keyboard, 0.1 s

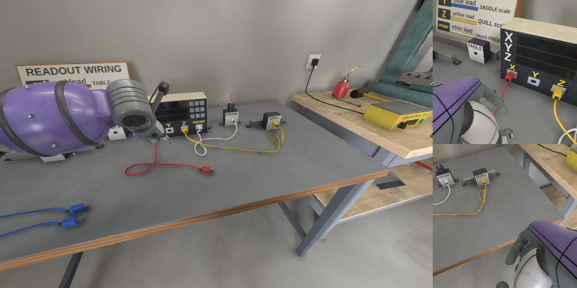R 335 129 175, -59 79 -14, 37 43 83, 15, tips 17 26 107, 17 68 108, 6 44 75, -10 40 66. L -162 282 418, 41 84 35, 82 -18 -54, 4, tips 16 -45 122, 21 -87 125, 6 -40 64, -10 -38 59. Base. Camera 382, 0 58 82, 100 0 0

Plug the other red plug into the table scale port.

L> d9 f2 s6 i1 e4 j1 x1
